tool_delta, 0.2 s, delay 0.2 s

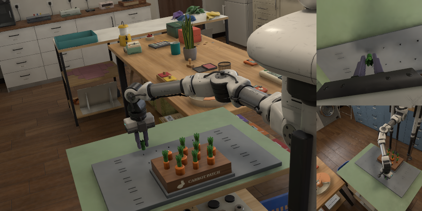R -149 715 1291, 0 100 1, 94 0 34, 20. Base. Camera 784, -5 39 92, 99 12 0

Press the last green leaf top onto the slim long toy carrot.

R417525424500500500494 B500500500
